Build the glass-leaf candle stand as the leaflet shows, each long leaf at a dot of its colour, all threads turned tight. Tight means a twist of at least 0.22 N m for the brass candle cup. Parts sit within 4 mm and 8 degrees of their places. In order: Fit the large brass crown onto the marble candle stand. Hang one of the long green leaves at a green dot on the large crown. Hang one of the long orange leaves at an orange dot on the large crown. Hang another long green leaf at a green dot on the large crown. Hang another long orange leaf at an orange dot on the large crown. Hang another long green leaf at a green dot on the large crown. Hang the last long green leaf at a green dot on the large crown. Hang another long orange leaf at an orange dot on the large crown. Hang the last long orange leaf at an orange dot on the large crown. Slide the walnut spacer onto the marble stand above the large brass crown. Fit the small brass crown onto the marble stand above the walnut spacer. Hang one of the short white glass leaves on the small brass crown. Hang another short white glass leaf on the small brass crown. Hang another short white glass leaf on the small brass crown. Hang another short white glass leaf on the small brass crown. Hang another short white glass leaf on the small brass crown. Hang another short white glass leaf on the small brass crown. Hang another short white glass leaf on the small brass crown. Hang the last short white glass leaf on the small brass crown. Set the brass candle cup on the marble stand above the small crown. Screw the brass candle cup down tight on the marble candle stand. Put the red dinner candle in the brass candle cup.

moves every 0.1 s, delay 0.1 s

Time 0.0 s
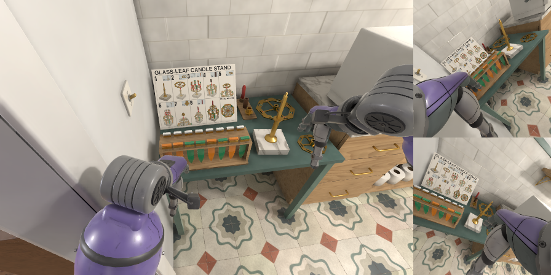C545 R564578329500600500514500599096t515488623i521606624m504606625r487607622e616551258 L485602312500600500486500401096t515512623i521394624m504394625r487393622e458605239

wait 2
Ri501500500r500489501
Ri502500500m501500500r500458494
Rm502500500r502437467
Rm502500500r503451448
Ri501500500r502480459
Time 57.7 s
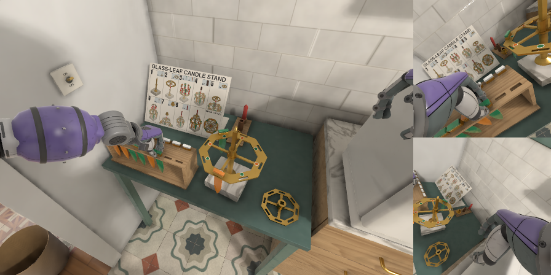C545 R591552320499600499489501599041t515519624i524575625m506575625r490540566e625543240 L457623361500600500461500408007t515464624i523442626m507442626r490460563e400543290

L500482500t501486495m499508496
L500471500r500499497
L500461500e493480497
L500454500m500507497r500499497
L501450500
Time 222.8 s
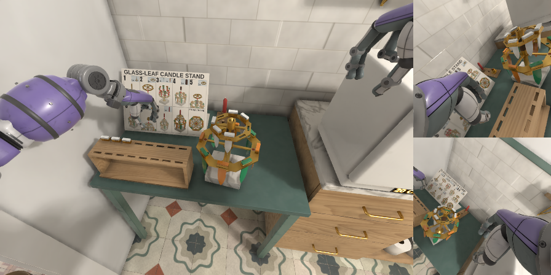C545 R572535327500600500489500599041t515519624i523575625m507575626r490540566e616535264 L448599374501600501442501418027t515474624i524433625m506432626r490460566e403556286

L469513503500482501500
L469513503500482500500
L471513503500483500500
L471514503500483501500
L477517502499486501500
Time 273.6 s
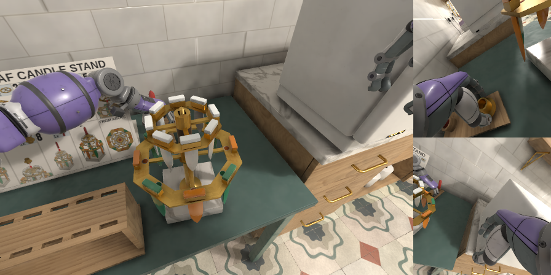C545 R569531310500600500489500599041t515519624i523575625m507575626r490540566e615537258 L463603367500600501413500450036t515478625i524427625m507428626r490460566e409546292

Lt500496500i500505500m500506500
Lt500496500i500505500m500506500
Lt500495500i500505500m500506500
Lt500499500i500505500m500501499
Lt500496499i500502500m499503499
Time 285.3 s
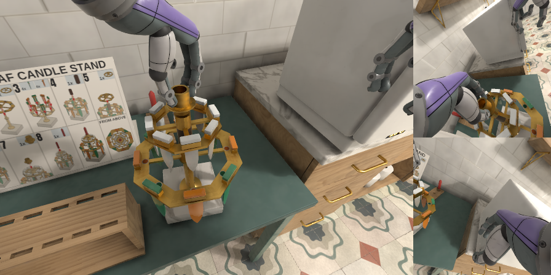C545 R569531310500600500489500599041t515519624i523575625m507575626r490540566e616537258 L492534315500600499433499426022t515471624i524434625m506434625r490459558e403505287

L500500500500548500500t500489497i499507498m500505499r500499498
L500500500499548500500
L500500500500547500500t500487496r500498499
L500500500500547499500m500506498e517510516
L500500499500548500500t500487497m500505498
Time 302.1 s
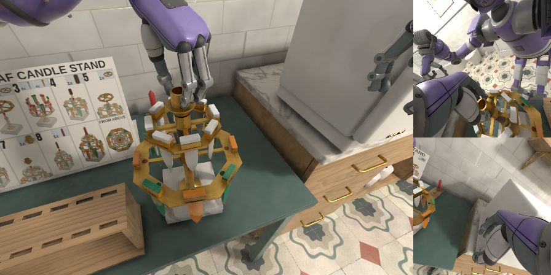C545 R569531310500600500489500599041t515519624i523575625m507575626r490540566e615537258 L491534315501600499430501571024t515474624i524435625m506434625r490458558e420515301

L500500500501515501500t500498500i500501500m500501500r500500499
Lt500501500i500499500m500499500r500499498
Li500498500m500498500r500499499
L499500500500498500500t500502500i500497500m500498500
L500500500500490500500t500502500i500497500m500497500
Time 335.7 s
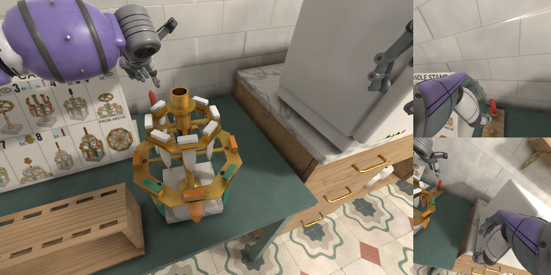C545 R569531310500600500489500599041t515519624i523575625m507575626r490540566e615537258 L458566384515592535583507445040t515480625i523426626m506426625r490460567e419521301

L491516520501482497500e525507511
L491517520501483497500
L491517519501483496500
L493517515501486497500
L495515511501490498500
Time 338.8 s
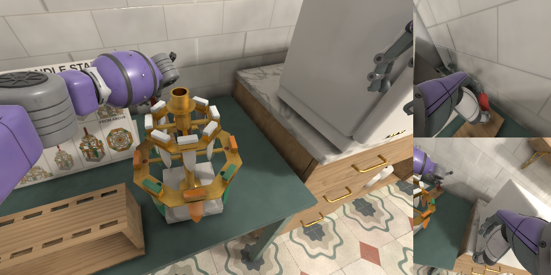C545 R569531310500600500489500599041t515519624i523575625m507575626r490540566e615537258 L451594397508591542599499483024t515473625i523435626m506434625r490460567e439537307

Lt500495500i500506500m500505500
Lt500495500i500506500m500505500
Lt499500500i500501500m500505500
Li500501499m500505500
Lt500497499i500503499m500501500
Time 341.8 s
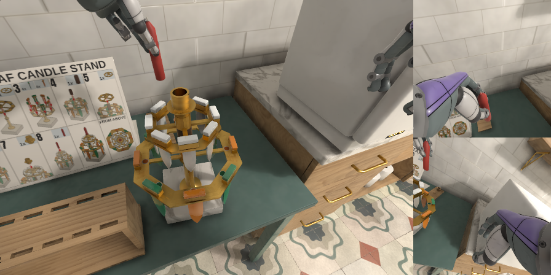C545 R569531310500600500489500599041t515519624i523575625m507575626r490540566e615537258 L477524344539591516537500407013t515469624i524440626m506441625r490458556e401505285

L517466466500520499500e499489494
L518472464500519500500e500491496
L518479462499518500500e500491496
L518488464499517500500
L516496468500514500500
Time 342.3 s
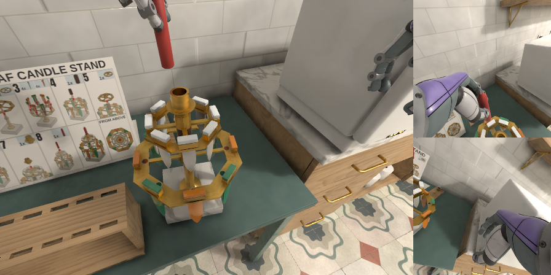C545 R569531310500600500489500599041t515519624i523575625m507575626r490540566e615537258 L487511323542591501503500400013t515469624i524440626m506441625r490458556e400500282

L512503477500510500500
L508505485499507499500
L504506493
L501505498
L500502500500500500500
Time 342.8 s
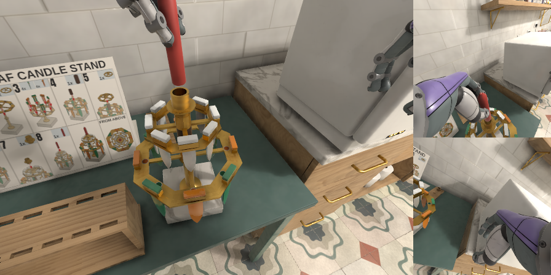C545 R569531310500600500489500599041t515519624i523575625m507575626r490540566e615537258 L490513315543590496492500400013t515469624i524440626m506441625r490458556e399501282

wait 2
L500501500
L500502500500500501500
L501504500501500502500
L501504500501500503500
L501505500t504482495i498512496r500499500
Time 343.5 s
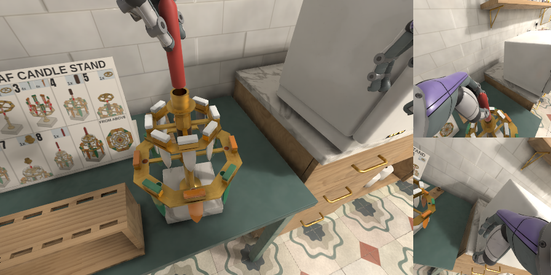C545 R569531310500600500489500599041t515519624i523575625m507575626r490540566e615537258 L491514315541591497492500400013t515469624i524440626m506441625r490458556e400501283

L501506500500500501500
L500506500
L500506500
L500505500
L500504500
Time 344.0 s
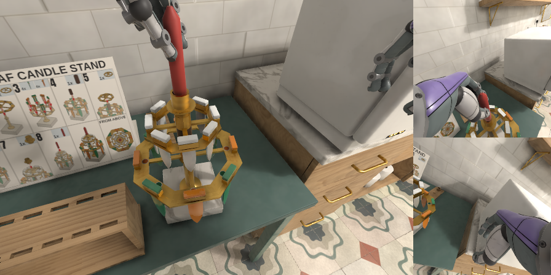C545 R569531310500600500489500599041t515519624i523575625m507575626r490540566e615537258 L491517315539592497492500400013t516469625i525440626m506441625r490457556e400502283

hold
hold
hold
L500501500
L500502500
L499505499
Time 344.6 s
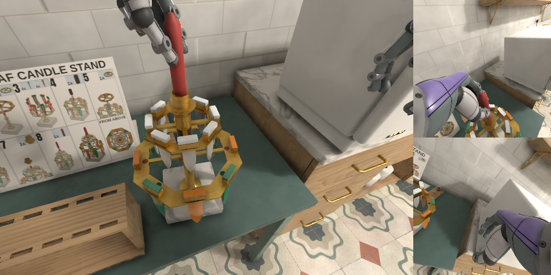C545 R569531310500600500489500599041t515519624i523575625m507575626r490540566e615537258 L491519316539592497492500400013t516469625i525440626m506441625r490457556e400503283

L499507499
L500507500499500501500
L500506500
L500505500
L500503500t502486496i497509497m500506498
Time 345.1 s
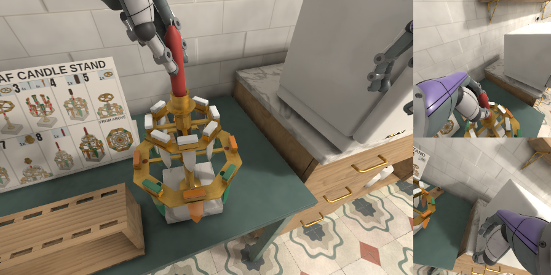C545 R569531310500600500489500599041t515519624i523575625m507575626r490540566e615537258 L491522315539592496492499400013t516469625i525441626m506441625r490457556e399504283

Lt501495499i499503499m500502499
Lt500501500i500499500m500499500
Lt500501500m500498500
Lt500502500i500499500m500498500
Lt500502500i500498500m500497500
Lt500505499i500493499m500494500r500501502
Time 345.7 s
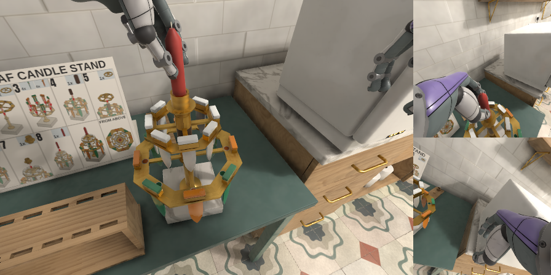C545 R569531310500600500489500599041t515519624i523575625m507575626r490540566e615537258 L491522315539592496492499400019t515472625i525438626m506438625r490457556e399504283

Lt500508499i499489499m500491500r500501505
Lt500505499i499492499r500503506
Lt500502500r500502506
Lr500501505
Lm500499500
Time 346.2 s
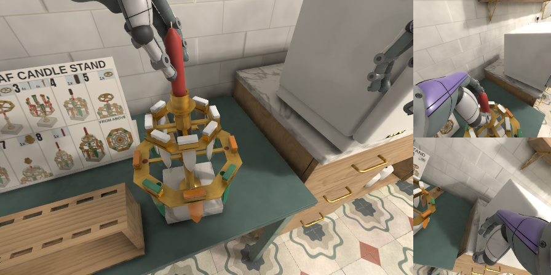C545 R569531310500600500489500599041t515519624i523575625m507575626r490540566e615537258 L491522315539592496492499400034t515478624i524428625m506429625r490460564e399504283

Li500501500r500500502
hold
hold
L500495500
L500489500
L500480500
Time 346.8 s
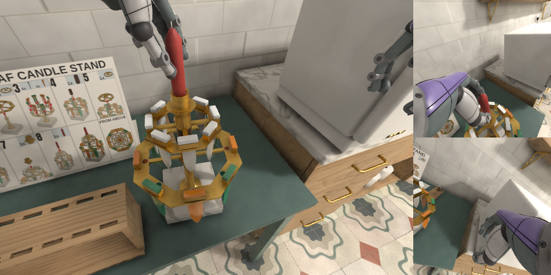C545 R569531310500600500489500599041t515519624i523575625m507575626r490540566e615537258 L491520315539592496492500400034t515478624i524429625m506429625r490460566e400503283

L499473500e505485498
L495470502500501501500
R500500500 L490470504501502502500
L480479507502504505500
L472492510502506508500
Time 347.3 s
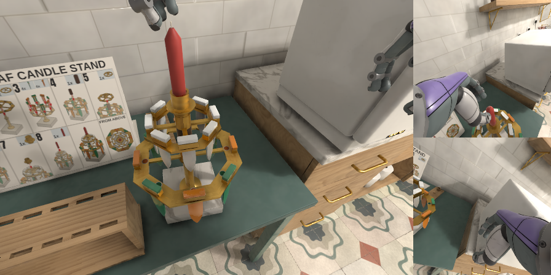C545 R569531310500600500489500599041t515519624i523575625m507575626r490540566e615537258 L485506317535594496488500401034t515478624i524429625m506429625r490460566e400498282

L467508512503508511500
L465522512503510513500
L469535511503510513500
L473541510503510513500
L477539508503509512500e485517487
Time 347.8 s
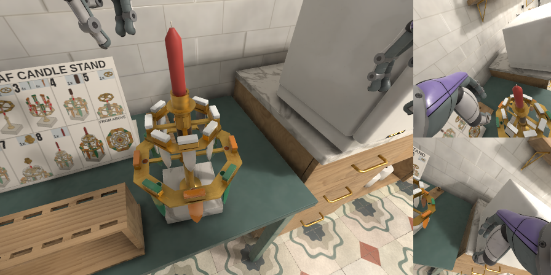C545 R569531310500600500489500599041t515519624i523575625m507575626r490540566e615537258 L468519323513599497471501404034t515478624i524429625m506429625r490460566e393507276

L480536507503507510500e488513487
L486526505502505507500
L492516503501504504500
L496507501501502502500
hold
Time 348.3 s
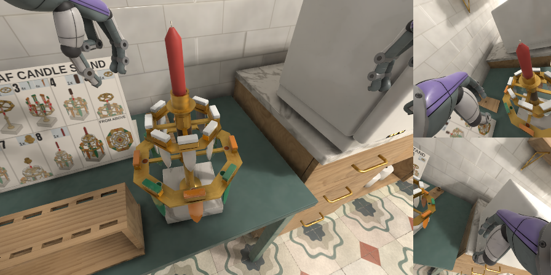C545 R569531310500600500489500599041t515519624i523575625m507575626r490540566e615537258 L460531325501600500462500408034t515478624i524429625m506429625r490460566e388512272

hold
hold
hold
hold
hold
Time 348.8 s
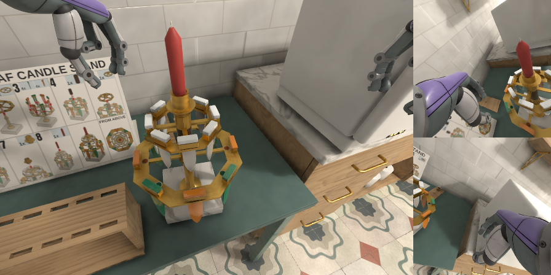C545 R569531310500600500489500599041t515519624i523575625m507575626r490540566e615537258 L460531325501600500462501407034t515478624i524429625m506429625r490460566e388512272

hold
hold
hold
hold
hold
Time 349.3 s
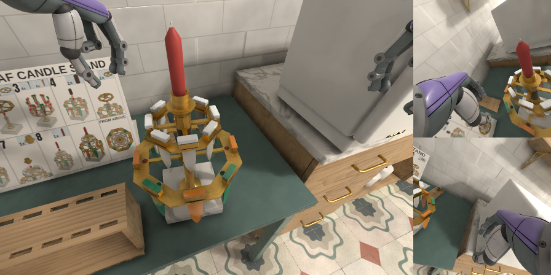C545 R569531310500600500489500599041t515519624i523575625m507575626r490540566e615537258 L460531325501600500462501407034t515478624i524429625m506429625r490460566e388512272

done
